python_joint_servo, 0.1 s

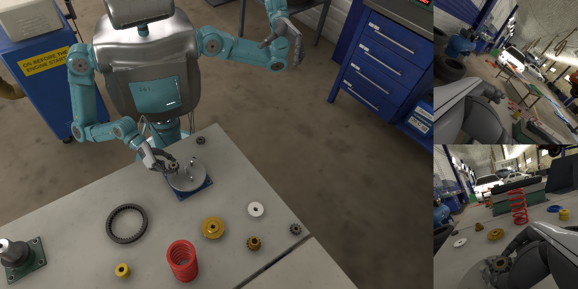R joints 24 19 -38 130 10 -64 82, 473 9 102, 16 80 -58, 98 -20 0, 18, tips 15 24 124, 15 70 125, 6 45 63. L joints 23 64 63 134 86 -89 104, 396 391 472, 68 -70 -20, -71 -70 7, 96, tips 15 12 123, 21 -106 124, 4 -106 125. Torso joints 207. Base. Camera 1084 30 1011, -58 14 -80, 24 97 0
right.servo_j([0.422, 0.324, -0.662, 2.273, 0.180, -1.124, 1.435])
right.gripper.move(0.018)
right.move_thumb(0.015, 0.024, 0.124)
right.move_index(0.015, 0.070, 0.125)
right.move_middle(0.006, 0.045, 0.063)
left.servo_j([0.396, 1.115, 1.096, 2.334, 1.493, -1.546, 1.815])
left.gripper.move(0.096)
left.move_thumb(0.015, 0.012, 0.123)
left.move_index(0.021, -0.106, 0.124)
left.move_middle(0.004, -0.106, 0.125)
torso.move(0.207)
base.move(0.000, 0.000, 0.000)

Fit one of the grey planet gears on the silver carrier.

right.servo_j([0.412, 0.326, -0.663, 2.255, 0.175, -1.094, 1.431])
right.gripper.move(0.003)
right.move_thumb(0.016, 0.041, 0.120)
right.move_index(0.017, 0.055, 0.121)
right.move_middle(0.007, 0.045, 0.063)
